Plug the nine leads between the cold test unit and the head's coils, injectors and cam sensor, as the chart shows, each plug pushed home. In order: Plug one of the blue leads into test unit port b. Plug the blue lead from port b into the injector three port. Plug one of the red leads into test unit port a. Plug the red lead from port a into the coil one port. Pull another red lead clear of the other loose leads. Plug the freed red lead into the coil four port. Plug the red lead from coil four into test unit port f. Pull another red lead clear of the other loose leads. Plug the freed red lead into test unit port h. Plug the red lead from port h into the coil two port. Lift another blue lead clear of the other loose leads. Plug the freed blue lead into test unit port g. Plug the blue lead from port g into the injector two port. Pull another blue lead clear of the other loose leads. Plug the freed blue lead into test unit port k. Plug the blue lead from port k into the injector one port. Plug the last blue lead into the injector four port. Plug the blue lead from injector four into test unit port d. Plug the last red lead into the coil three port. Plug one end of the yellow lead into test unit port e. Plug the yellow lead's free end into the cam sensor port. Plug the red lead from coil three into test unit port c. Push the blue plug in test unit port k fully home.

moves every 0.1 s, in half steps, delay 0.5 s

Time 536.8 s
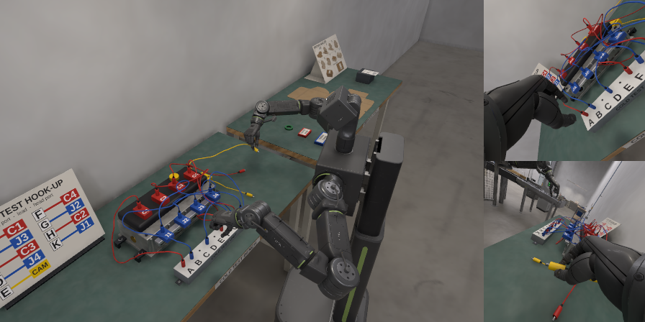C536 R516742618501593464443471423001t514530604i515551606m506537553r492536547l482535543e600712658 L480729462468595500575525439015t513480605i513441606m506463562r492466555l482467550e568720407

R519450583526512537500
R519450583529512537500
R519450583531512533500
R521450584534514533500
R523450585535514531500
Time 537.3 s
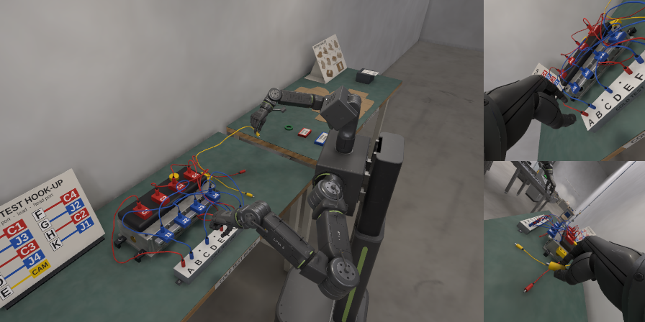C536 R518731636471593479446466423002t514529605i513551606m506537553r492536547l482535543e614710659 L480729462468595500575525439015t513480605i513441606m506463562r492466555l482467550e568720407

R524450586537514528500
R526450587538514526500
R529448589540514523500
R530448592538514522500
R532446593538514519500
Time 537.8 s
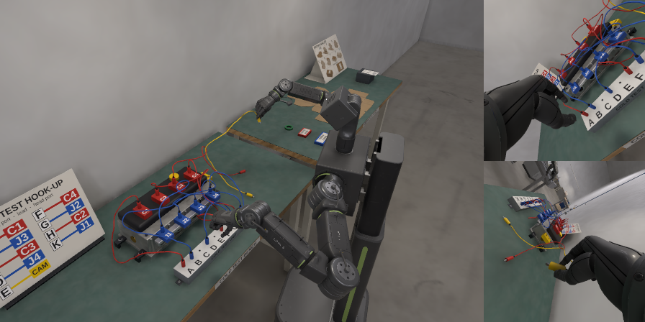C536 R521721652450587500447469421002t514529605i513551606m506537553r492536547l482535543e622709658 L480729462468595500575525439015t513480605i513441606m506463562r492466555l482467550e568720407

R533446594535514515500
R536446593535514512500t503513495i502486495
R538448594530512509500t504516495i503484494
R539446593522508507500t503518494i503481493
R541446594t503519492i504479491
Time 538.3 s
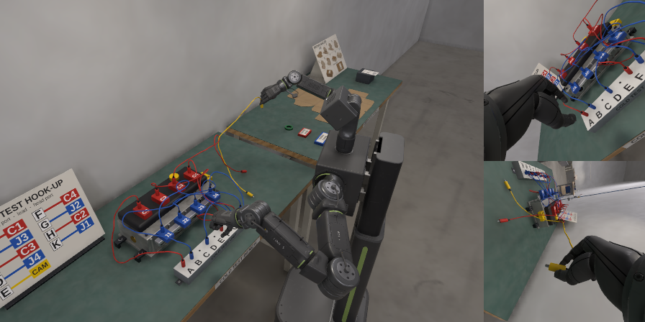C536 R527710673437572529443483419002t513529605i513551606m506537553r492536547l482535543e630707656 L480729462468595500575525439015t513480605i513441606m506463562r492466555l482467550e568720407

R541446594t503521491i504477490e456482506
R539448593t504522490i505477489
R533454579
R526464564t503522491e451472503
R520470550e466458498
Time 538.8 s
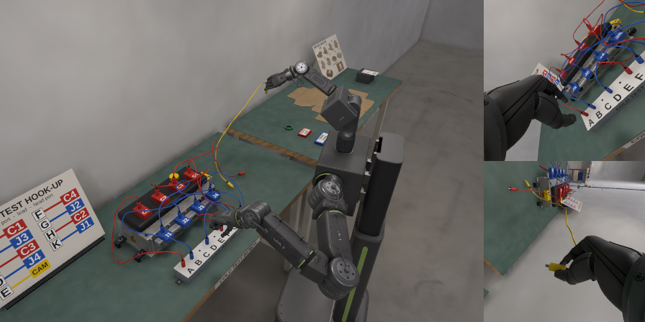C536 R534699693435561546439494421002t514530605i513551606m506537553r492536547l482535543e629706656 L480729462468595500575525439015t513480605i513441606m506463562r492466555l482467550e568720407

R517474544500500500500e473442495
R518474539e480430490
R516478536500500500500t501521491i504479491e480420483
R521474534500504500500t500514495i502485495e479424480
R521478527503506499500t500511497i502489497e486446484
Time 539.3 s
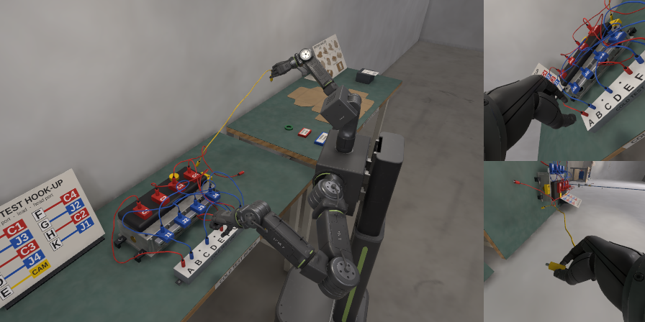C536 R540690709435560546439494421001t515530605i513550605m506537553r492536547l482535543e618701658 L480729462468595500575525439015t513480605i513441606m506463562r492466555l482467550e568720407

Rt500510497i502488496
hold
hold
hold
hold
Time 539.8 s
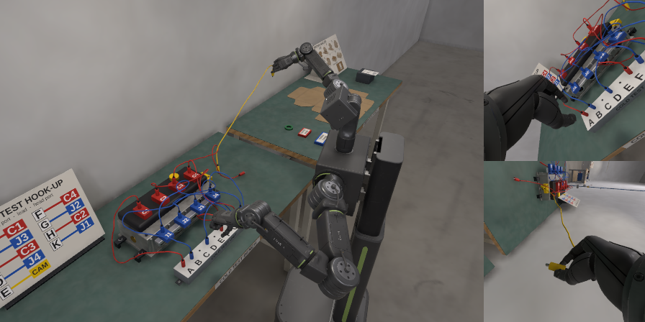C536 R543686716434561545439494421002t515530605i513551606m506537553r492536547l482535543e614689656 L480729462468595500575525439015t513480605i513441606m506463562r492466555l482467550e568720407

hold
hold
hold
hold
hold
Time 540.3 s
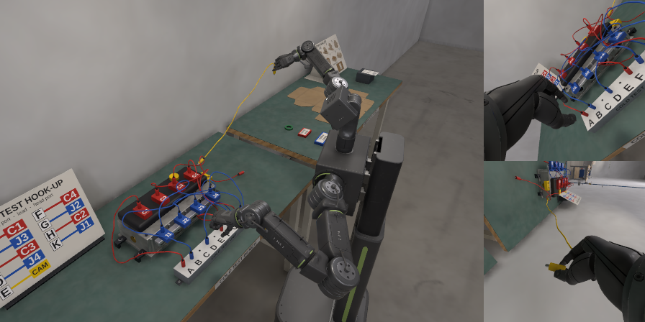C536 R544685717436560547438495422002t514529605i513551606m506537553r492536547l482535543e614685655 L480729462468595500575525439015t513480605i513441606m506463562r492466555l482467550e568720407

hold
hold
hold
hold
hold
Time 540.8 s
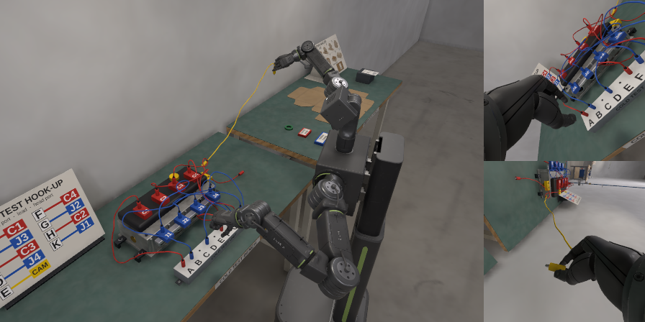C536 R544685717436560547438495422002t514529605i513551606m506537553r492536547l482535543e614685655 L480729462468595500575525439015t513480605i513441606m506463562r492466555l482467550e568720407

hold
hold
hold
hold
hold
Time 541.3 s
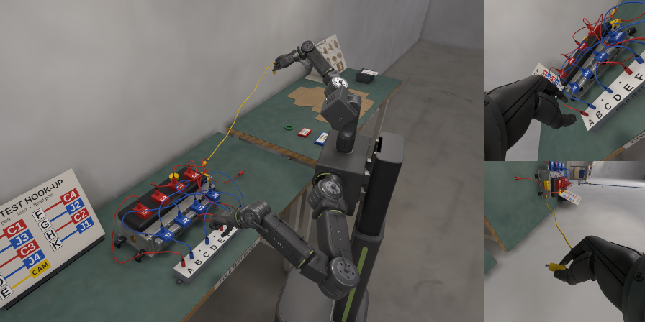C536 R544685717436560547438495422002t514529605i513551606m506537553r492536547l482535543e614685655 L480729462468595500575525439015t513480605i513441606m506463562r492466555l482467550e568720407

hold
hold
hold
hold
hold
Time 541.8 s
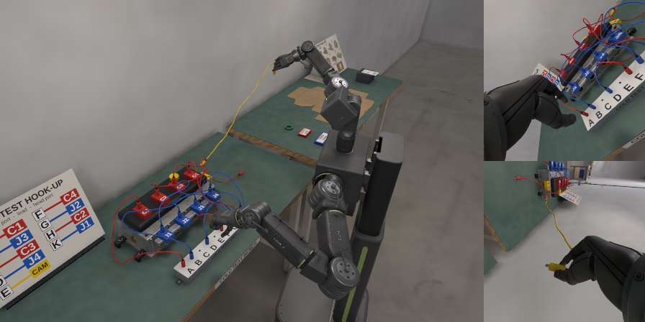C536 R544685717436560547438495422002t514529605i513551606m506537553r492536547l482535543e614685655 L480729462468595500575525439015t513480605i513441606m506463562r492466555l482467550e568720407

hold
R512488500501502503500
R522478502501504506500
R533468504505506508500
R539462505507510511500
R542458508510512514500
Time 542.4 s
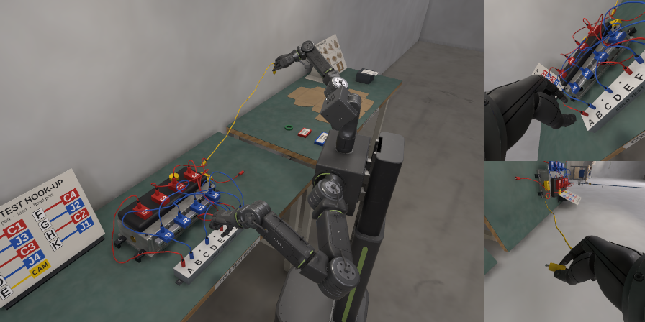C536 R544685717436560547438495422002t514529605i513551606m506537553r492536547l482535543e614685655 L480729462468595500575525439015t513480605i513441606m506463562r492466555l482467550e568720407

R545454507512514515500e543526503
R545454507514516516500
R547454508514516516500
R546454510514516516500
R544456509513514513500
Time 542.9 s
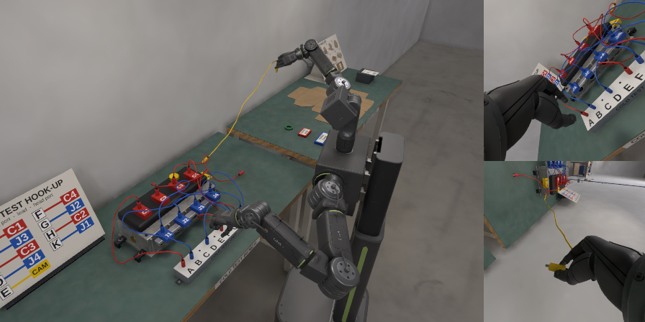C536 R548681718435557550436494424002t514529605i513551606m506537553r492536547l482535543e617686655 L480729462468595500575525439015t513480605i513441606m506463562r492466555l482467550e568720407

R540460508510512511500e511516502
R535466505507508507500e504508500
R524476503504506505500
hold
hold
